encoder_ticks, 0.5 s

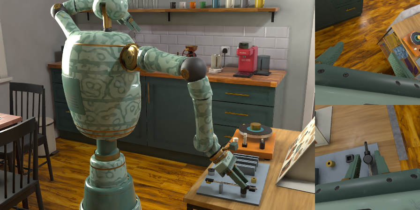R joints -9 94 -65 98 -1 -53 -3, 187 -696 70, 35 -63 -69, -88 -48 -1, 34. L joints 18 124 15 121 -80 66 7, 410 319 582, 66 -16 -73, -24 -97 0, 110. Torso joints 422. Base. Camera -807 -1450 724, 59 76 -28, 79 -62 -1
1942,3122,1306,3162,2037,1447,2017,34,2250,3462,2224,3428,1139,2795,2124,110,422,0,0,2048

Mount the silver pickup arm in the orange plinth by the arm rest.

1947,3084,1315,3116,2028,1464,1995,34,2250,3462,2224,3429,1139,2795,2125,110,422,0,0,2048
